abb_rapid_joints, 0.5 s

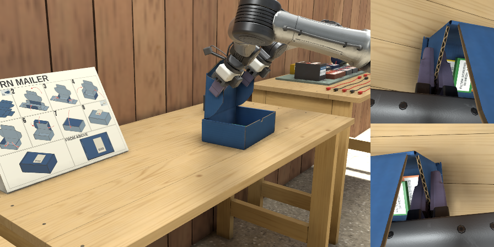R joints 94 30 -96 107 56 -78 81, 589 -84 186, 60 1 -80, 1 -100 0, 2. L joints 110 36 -117 109 63 -59 81, 596 148 186, 60 -4 -80, -6 -100 0, 2. Torso joints 249. Camera -43 1379 451, 51 -82 -26, -85 -52 0
T_ROB_R: MoveAbsJ [94.3,29.8,-95.8,106.5,56.4,-77.8,81.2], vmax, fine, tool0;
T_ROB_R: g_MoveTo 2.3;
T_ROB_L: MoveAbsJ [110.0,35.7,-116.8,109.0,62.5,-59.5,81.0], vmax, fine, tool0;
T_ROB_L: g_MoveTo 2.2;
Set_torso [249.3];

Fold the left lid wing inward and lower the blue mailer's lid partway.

T_ROB_R: MoveAbsJ [91.3,27.3,-104.4,118.7,26.8,-90.2,108.0], vmax, fine, tool0;
T_ROB_R: g_MoveTo 0.0;
T_ROB_L: MoveAbsJ [104.6,34.8,-121.0,122.7,26.7,-75.4,114.3], vmax, fine, tool0;
T_ROB_L: g_MoveTo 0.3;
Set_torso [247.5];
